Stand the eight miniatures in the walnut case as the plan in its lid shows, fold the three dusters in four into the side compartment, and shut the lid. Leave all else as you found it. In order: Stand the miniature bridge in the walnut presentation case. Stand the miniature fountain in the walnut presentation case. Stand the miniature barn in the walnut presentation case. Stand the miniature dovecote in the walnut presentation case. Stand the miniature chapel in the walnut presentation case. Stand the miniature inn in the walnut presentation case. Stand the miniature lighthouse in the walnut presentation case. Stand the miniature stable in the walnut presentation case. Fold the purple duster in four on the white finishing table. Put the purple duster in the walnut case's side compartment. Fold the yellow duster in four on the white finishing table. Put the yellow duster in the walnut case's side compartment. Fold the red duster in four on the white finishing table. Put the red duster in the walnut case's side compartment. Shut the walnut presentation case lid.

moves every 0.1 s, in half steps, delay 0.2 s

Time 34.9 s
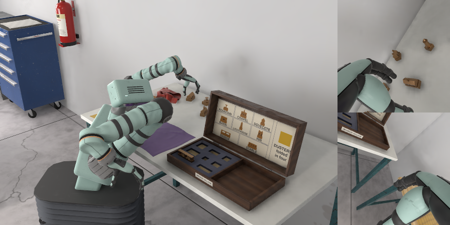C525 R460687511500600500599500490081t513490603i518589604m503590605e488639558 L528696733500600499407499463059t512497604i518425606m504425605e443686744

L546524570502490498500
L550526569502490498500t500501500i500499500m500499500
L550524567502490498500
L548522565502490498500
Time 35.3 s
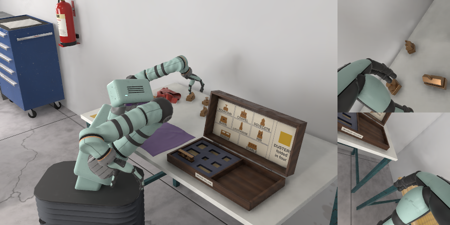C525 R460687511500600500599500490081t513490603i518589604m503590605e488639558 L537702750499600499410499456059t512497604i518425606m504424605e448683743

L545520558502490498500
L540518552502490496500
L534514543502492496500
L529510535502494498500
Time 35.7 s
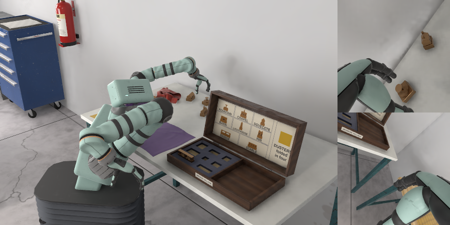C525 R460687511500600500599500490081t513490603i518589604m503590605e488639558 L547708764499600499413499450061t512497604i518424606m504424605e456678742

L522506524
L515502515502496498500
L507498507
L502496500
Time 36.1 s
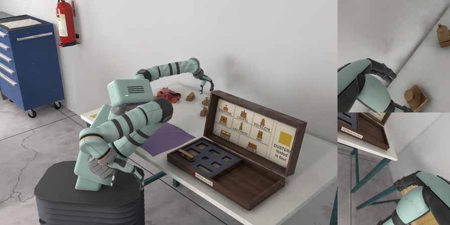C525 R460687511500600500599500490081t513490603i518589604m503590605e488639558 L553711772499600500415499447061t512498604i518424606m504424605e462675740

hold
hold
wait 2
L499494494
hold
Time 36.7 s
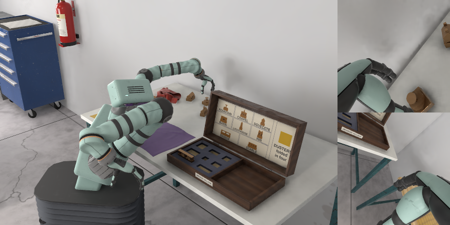C525 R460687511500600500599500490081t513490603i518589604m503590605e488639558 L554711773500600500416500446061t512498604i518424606m504424605e463674740

hold
hold
L498504498
L496514498t500499500i500501500m500501500
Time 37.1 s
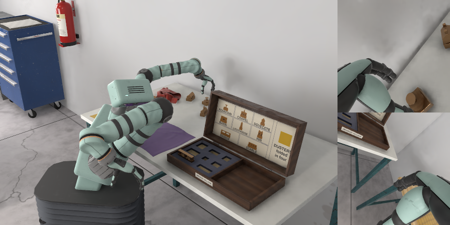C525 R460687511500600500599500490081t513490603i518589604m503590605e488639558 L554711772500600500416500446061t512498604i518424606m504424605e463674740

L496524498498498500500t500495500
L496532498t500498500m500502500
L496536500t500497500m500501500
L496538500t500493500i500505500m500503500
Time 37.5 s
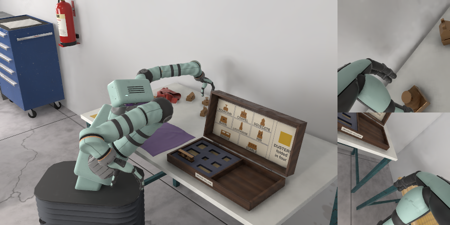C525 R460687511500600500599500490081t513490603i518589604m503590605e488639558 L554717772500600500416500445057t513495604i518425606m504424605e462675740

L496534498t500499500i500499500m499500500
L496528498t500495500i500502500m500502500
L496518498t500503500m500501500
L496512498t500503500i500501500
